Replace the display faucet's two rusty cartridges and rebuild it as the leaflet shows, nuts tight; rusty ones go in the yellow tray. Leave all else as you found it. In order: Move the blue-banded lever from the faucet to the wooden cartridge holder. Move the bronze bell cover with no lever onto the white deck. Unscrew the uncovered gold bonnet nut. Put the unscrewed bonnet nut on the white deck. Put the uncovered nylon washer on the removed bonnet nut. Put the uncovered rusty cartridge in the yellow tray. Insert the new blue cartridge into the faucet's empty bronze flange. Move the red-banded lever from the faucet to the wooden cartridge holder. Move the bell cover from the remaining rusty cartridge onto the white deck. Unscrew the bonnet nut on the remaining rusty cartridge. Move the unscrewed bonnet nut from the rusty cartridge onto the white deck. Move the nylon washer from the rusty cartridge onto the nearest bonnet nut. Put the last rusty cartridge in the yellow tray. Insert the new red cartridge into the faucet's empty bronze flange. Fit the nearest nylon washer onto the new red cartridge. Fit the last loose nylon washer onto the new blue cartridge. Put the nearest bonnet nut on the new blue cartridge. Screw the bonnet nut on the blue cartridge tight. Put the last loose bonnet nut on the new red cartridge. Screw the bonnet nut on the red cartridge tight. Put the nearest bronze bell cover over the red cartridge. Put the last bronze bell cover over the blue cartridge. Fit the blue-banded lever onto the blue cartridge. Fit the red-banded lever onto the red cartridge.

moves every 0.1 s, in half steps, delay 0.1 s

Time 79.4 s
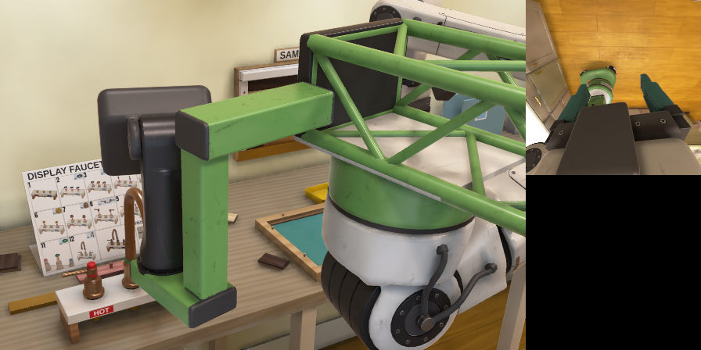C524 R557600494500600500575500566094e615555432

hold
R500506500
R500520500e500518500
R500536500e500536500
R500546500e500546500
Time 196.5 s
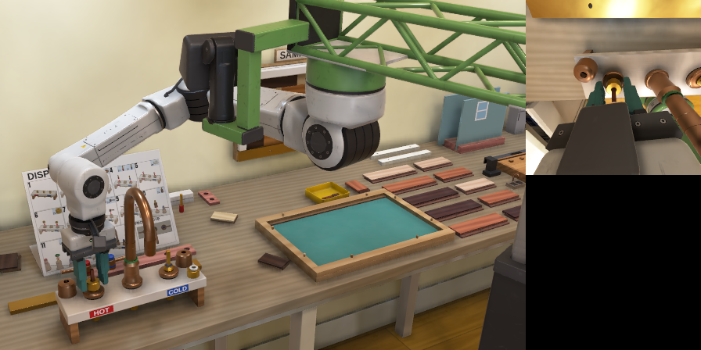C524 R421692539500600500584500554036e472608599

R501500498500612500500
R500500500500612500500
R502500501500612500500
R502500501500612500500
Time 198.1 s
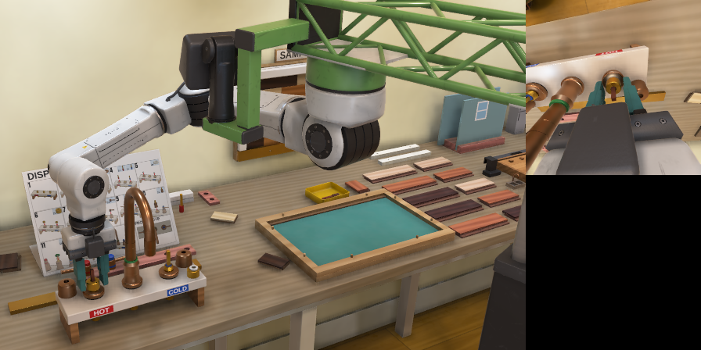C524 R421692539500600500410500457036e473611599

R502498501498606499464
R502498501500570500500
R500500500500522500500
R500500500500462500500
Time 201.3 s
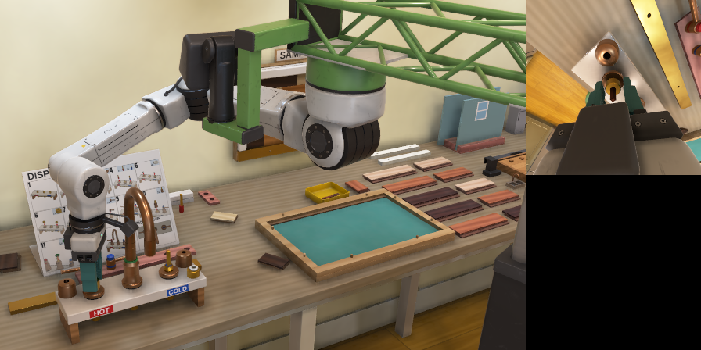C524 R421692539500600500498500600036e472607599

hold
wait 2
R500500500500544500500e505510504
R500500500500590500500
R500500500500610500500
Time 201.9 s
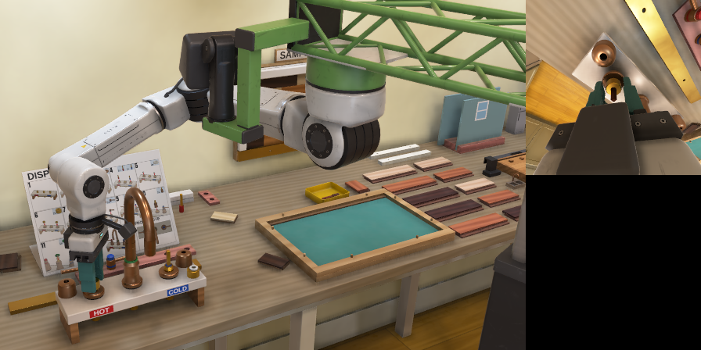C524 R421692539500600500519500598036e472608599

R500498500500612500500
R500498500500612500500
R500498500500612500500
R501500498500612500500
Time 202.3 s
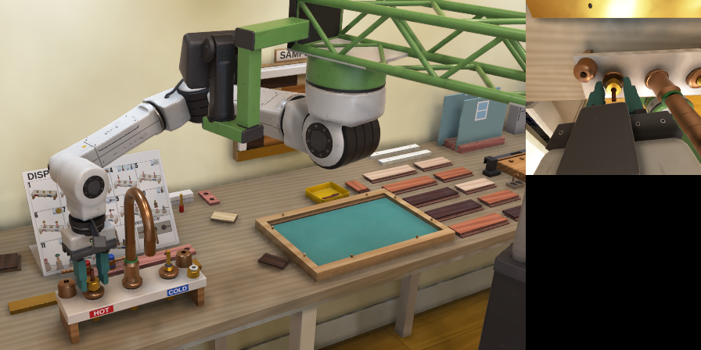C524 R421692539500600500584500554036e473609599

R501500498500612500500
R500500500500612500500
R500498500500612500500
R502498501500612500500
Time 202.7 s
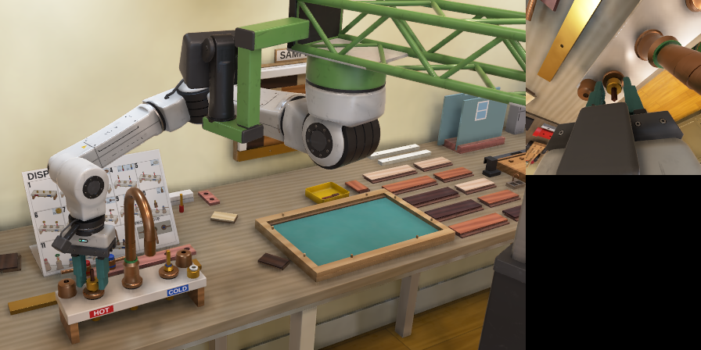C524 R421692539500600500597500475036e473609599

R502500501500612500500
R500500500500612500500
R500500500500612500500
R500500500500612500500
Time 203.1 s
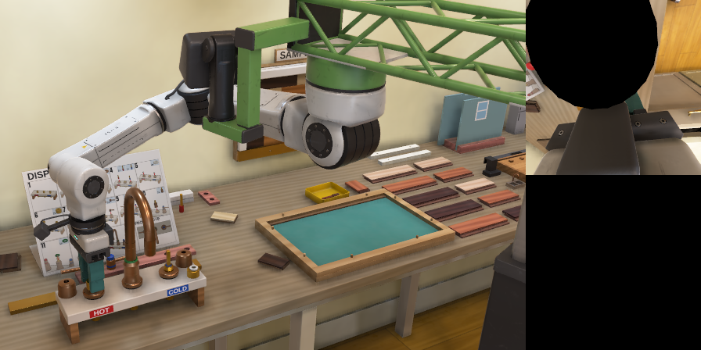C524 R421692539500600500549500413036e473610599

R502500501500612500500
R500498500500612500500
R500498500500612500500
R500500500500612500500
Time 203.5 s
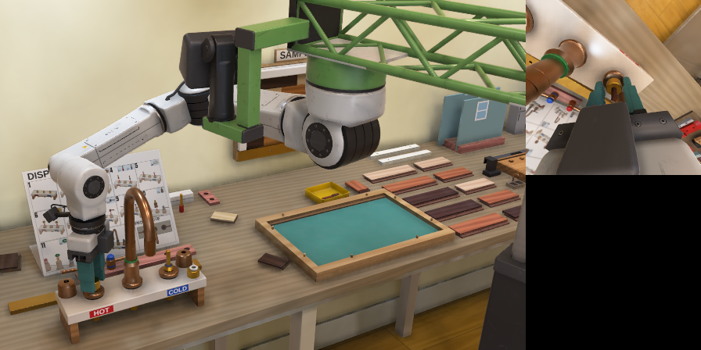C524 R421692539500600500470500405036e473611599

R500500500500612500500
R500498500500612500500
R500498500500612500500
R501500498500612500500
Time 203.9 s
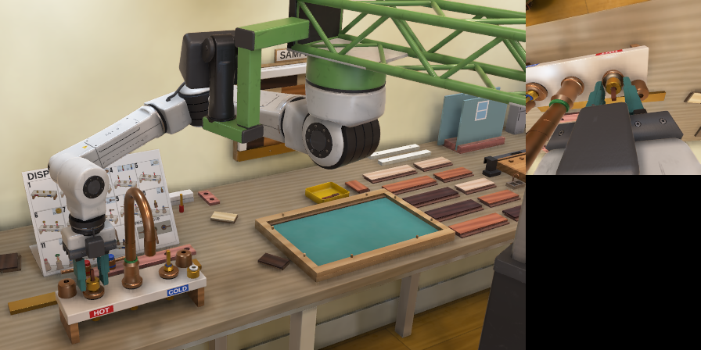C524 R421692539500600500410500457036e473611599

R501500498500606500464
R501500498500570500500
R502498501500522500500
R502498501500462500500
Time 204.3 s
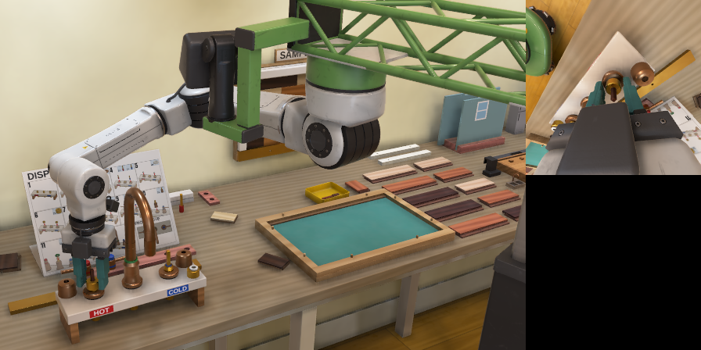C524 R421692539500600500401500516036e473612599

R500500500500414500500
R501500498500392500500
R501500498500388500500
R501500498500388500500
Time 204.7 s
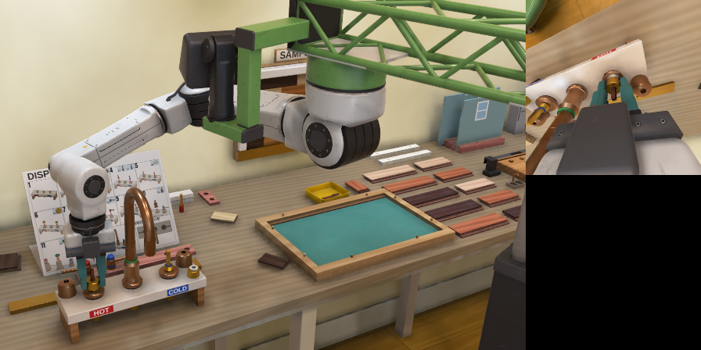C524 R421692539500600500410500457026e473611599

R501500498500388500500
R501500498500388500500
R501500498500388500500
R502502501500388500500
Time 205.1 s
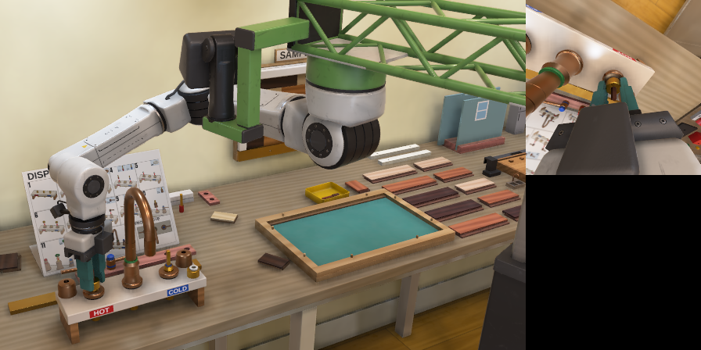C524 R421692539500600500459500409026e473610599

R502502501499388502500
R502502501499388502500
R501502498499388502500
R501502498500388500500
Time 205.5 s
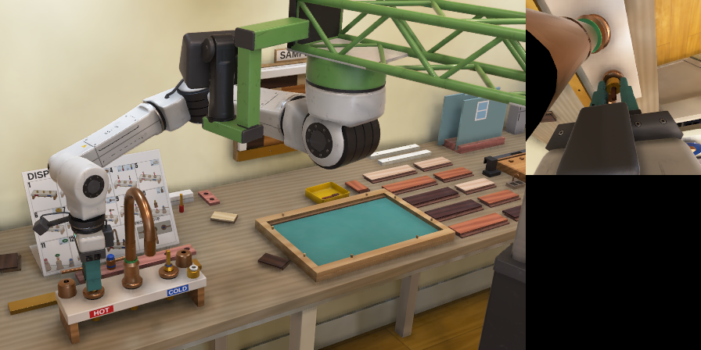C524 R421692539500600500548500412026e473609599

R500502500499386502500
R502502501499386502500
R502502501499388502500
R500502500502388501500
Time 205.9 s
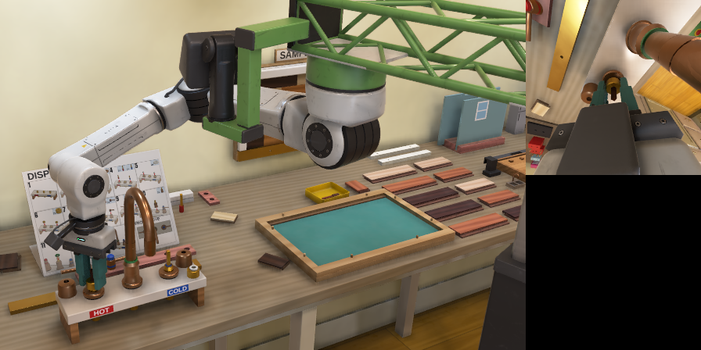C524 R421692539500600500597500475026e473608599

R500502500501388503500
R500502500499388502500
R500502500499388502500e500506500
R500502500499388502500
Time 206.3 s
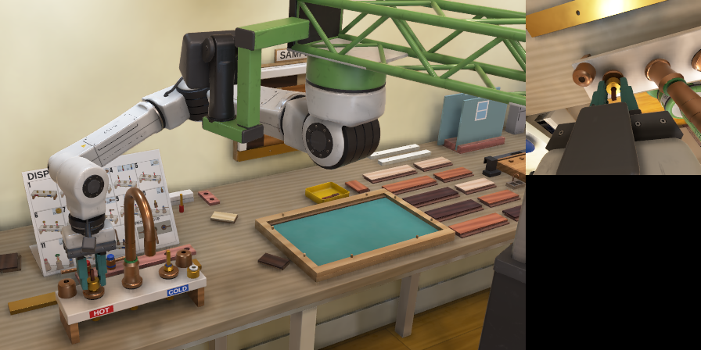C524 R421692539501600500585500553026e472608599

R500502500499388502500
R500502500499388502500
R500502500499394502510
R500502500499430502509
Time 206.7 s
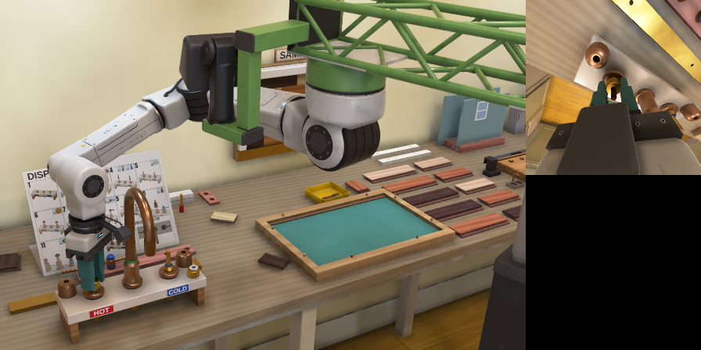C524 R422692539501600500530500595026e472608599

R500502500499470502500
hold
hold
hold
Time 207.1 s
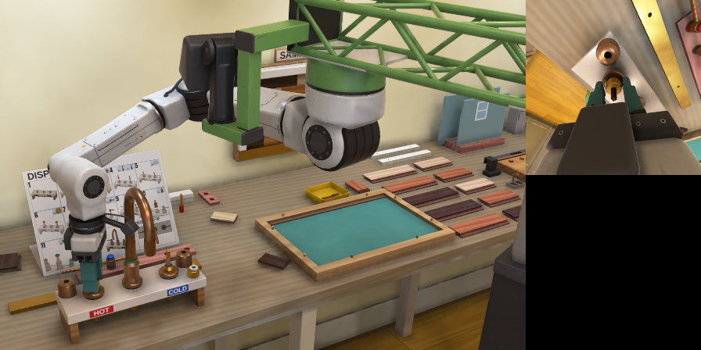C524 R422692539500600500498500600035e472608599

hold
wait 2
R500500500500544500500
R500500500500590500500
R500500500500610500500
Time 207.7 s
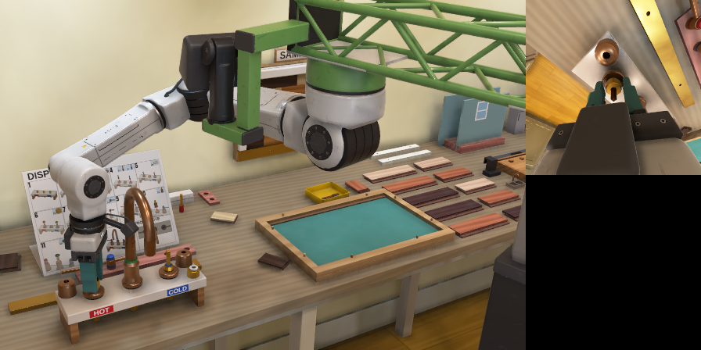C524 R421692539500600500509500600035e472608599

R500498500500612500500
R501498498498612499500
R501500498498612499500
R500500500500612500500
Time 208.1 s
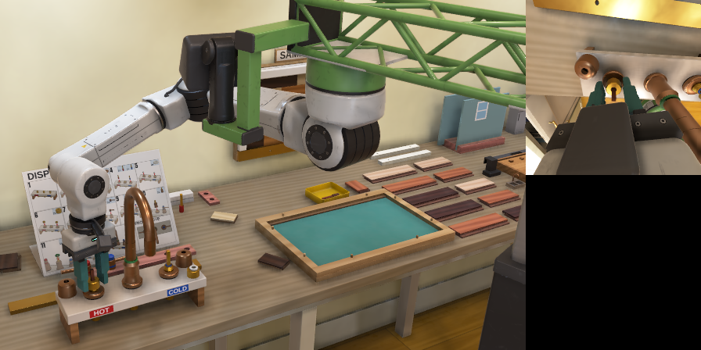C524 R421692539500600500578500562035e472608599

R500500500500612500500
R500498500500612500500
R500500500500612500500e505508504
R500498500500612500500
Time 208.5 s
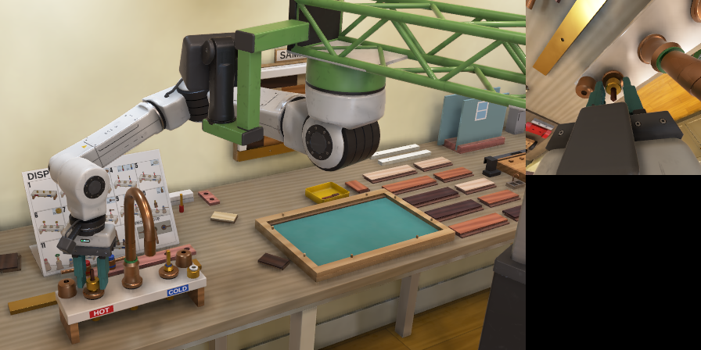C524 R421692539500600500599500485035e472608599

R500500500498612499500
R500500500500612500500
R502500501500612500500
R503498499500612500500
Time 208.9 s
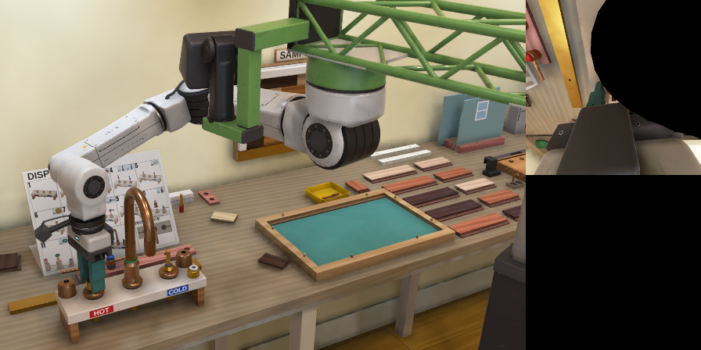C524 R421692539500600499565500424035e473610599

R500500500498612499500
R500500500498612499500
R500500500500612500500
R500498500501612498500
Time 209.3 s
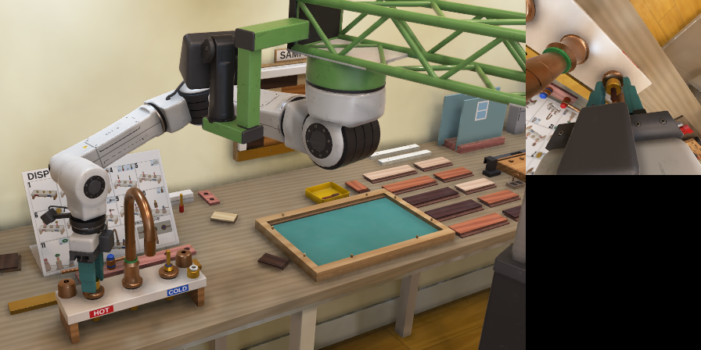C524 R421692539500600499480499402035e473610599

R500498500501612498500
R500500500500612500500
R501500498500612500500
R500498500500612500500
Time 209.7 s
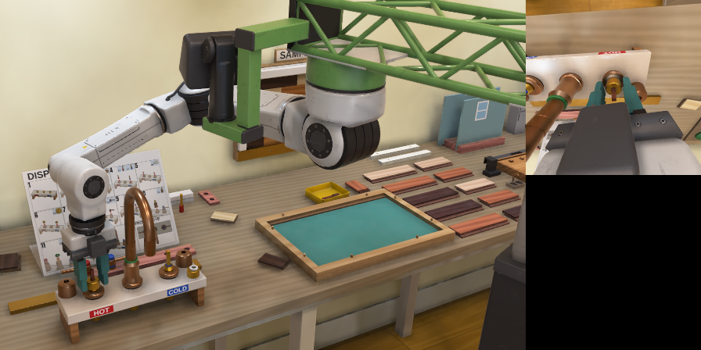C524 R421692539500600500415500447035e473611599

R500498500500606500465
R500500500500570500500
R500500500500522500500
R500498500500462500500
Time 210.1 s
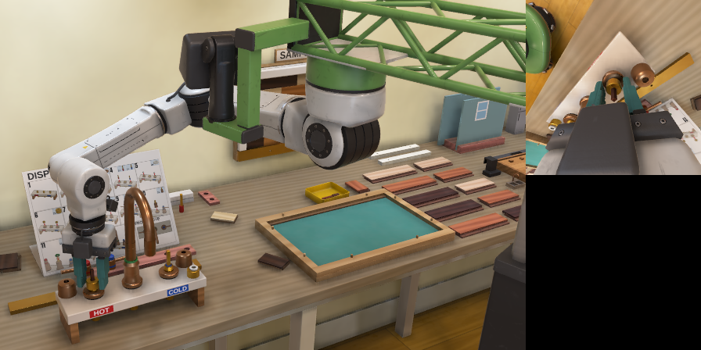C524 R421692539500600500401500514035e473612599

R500498500500416500500
R500498500500392500500
R500498500500388500500
R500498500500388500500
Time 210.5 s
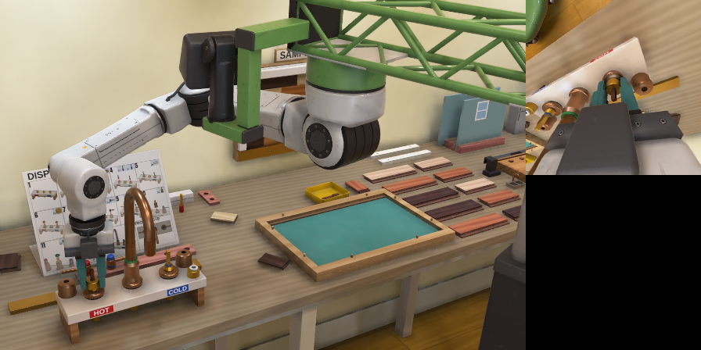C524 R421692539500600500406500467026e473611599

R500498500500388500500
R500500500500388500500
R500500500499388502500
R500500500499388502500
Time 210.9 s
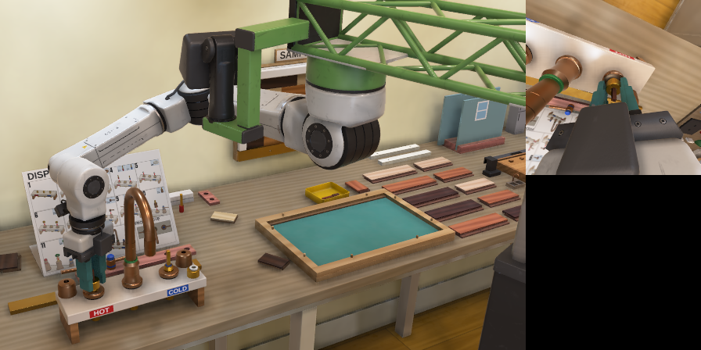C524 R421692539500600500450500413026e473610599

R500500500500388500500
R500500500499388502500
R500500500499388502500
R500500500499388502500
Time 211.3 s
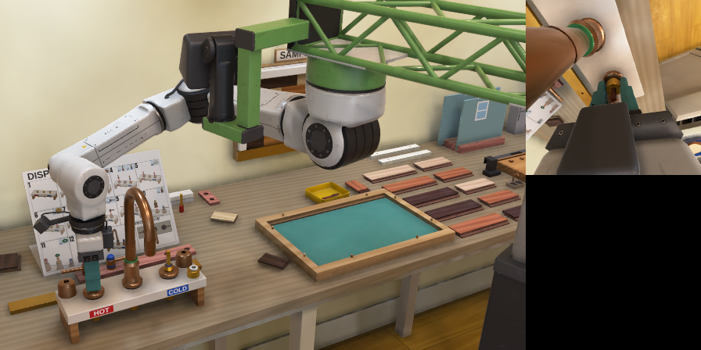C524 R421692539500600500538500408026e473609599

R500500500499386502500
R500500500499386502500
R501500498499388502500
R501500498499388502500
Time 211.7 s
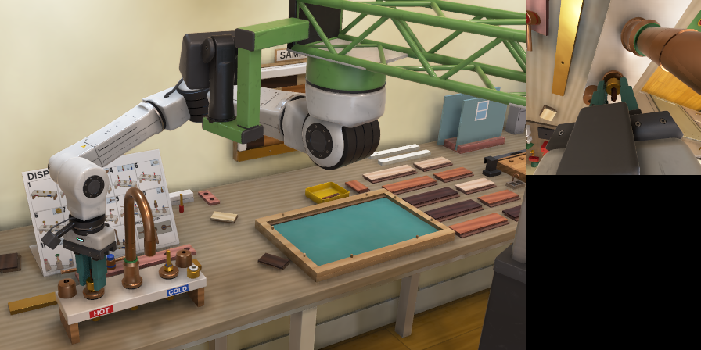C524 R421692539500600500590500456026e473608599

R501500498499388502500
R501500498499388502500
R501500498499388502500
R501500498499388502500
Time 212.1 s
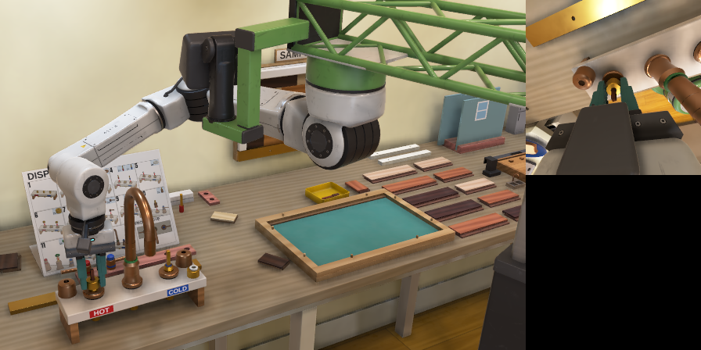C524 R421692539501600500590499544026e472608598

R501500498499388502500
R501500498499388502500
R501500498499394502510e505510504
R501500498499430502509
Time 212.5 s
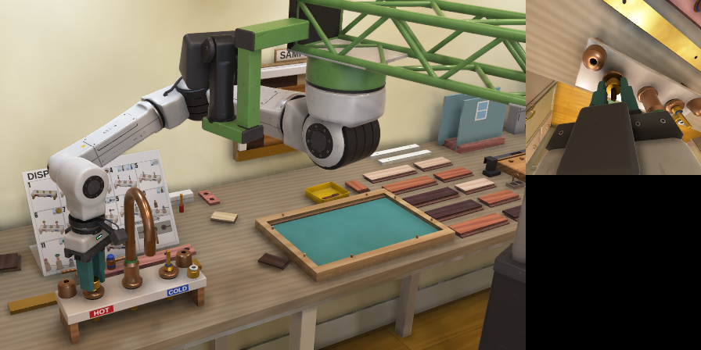C524 R421692539500600500530500595026e472607598

R500500500497470501500
hold
hold
hold
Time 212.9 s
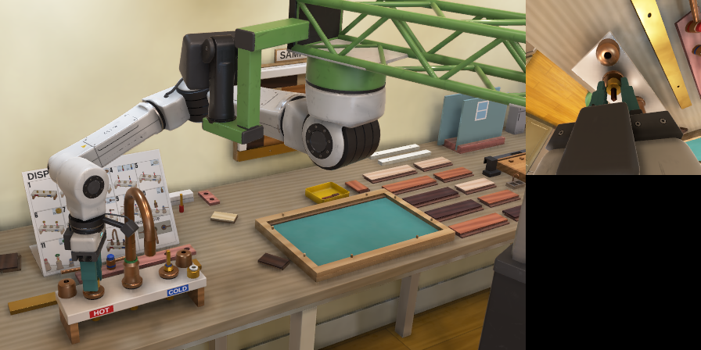C524 R421692539500600500498500600033e472608599

R501500498500500500500
hold
R500498500
hold
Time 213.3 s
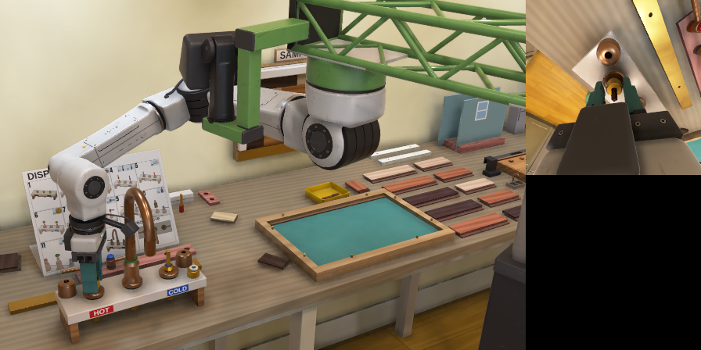C524 R421692539500600500498500600035e472609599

hold
hold
R500500500500546500500
R500500500500590500500
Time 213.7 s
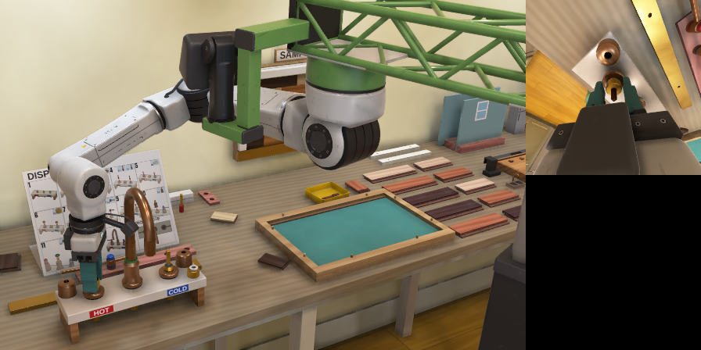C524 R421692539500600500501500600035e473608599

R500500500500610500500
R500500500500612500500
R503500499500612500500
R503498499498612499500
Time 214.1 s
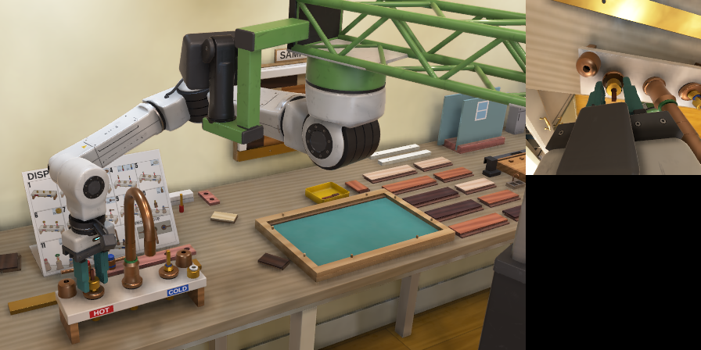C524 R421692539500600500572500569035e473609599

R500498500498612499500
R500500500500612500500
R500500500500612500500
R500500500500612500500
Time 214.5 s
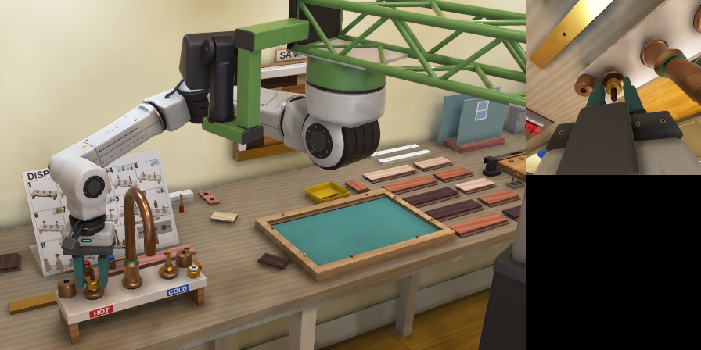C524 R421692539500600500600500506035e473609599

R500498500500612500500
R501498498500612500500
R500500500500612500500
R500500500500612500500
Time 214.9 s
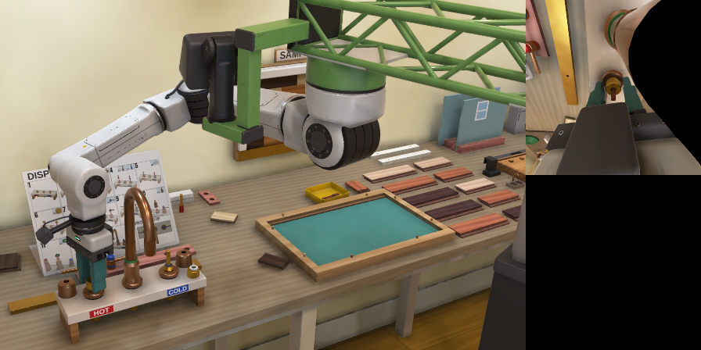C524 R421692539500600500565500424035e473609599

R502500501500612500500
R502500501498612499500
R500500500498612499500
R500498500500612500500
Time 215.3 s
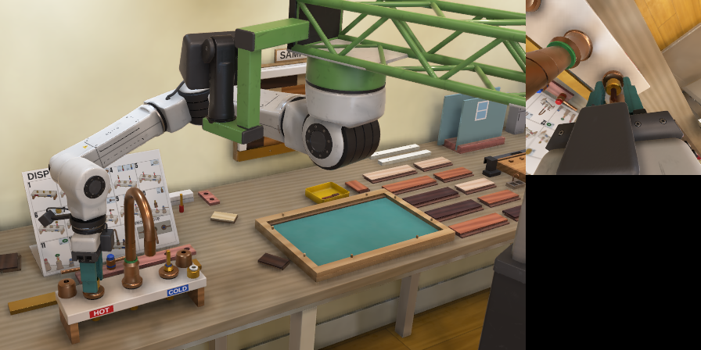C524 R422692539500600500500500400035e473610599

R500498500500612500500
R500500500500612500500
R500500500501612498500
R500498500499612497500
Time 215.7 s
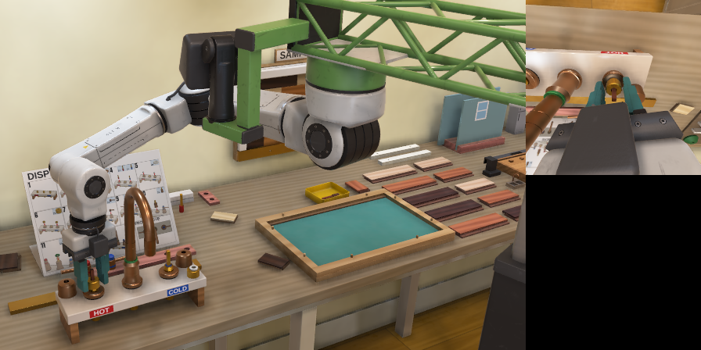C524 R421692539500600500421500439035e473611599

R500498500498612499500
R500500500500606500465
R501500498500570500500
R501500498500522500500
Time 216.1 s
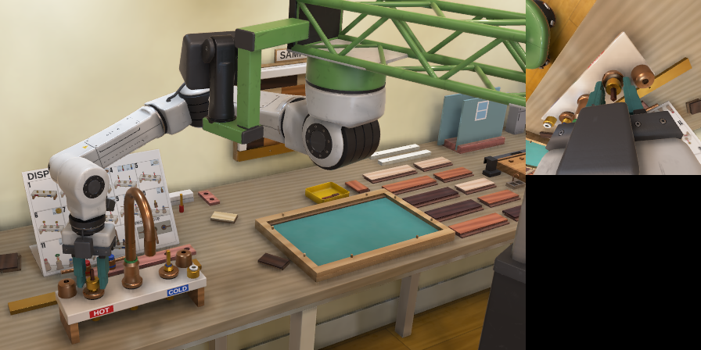C524 R421692539500600500401500511035e473612599

R502498501500462500500
R502498501500418500500
R500500500500396500500
R500500500502392501500
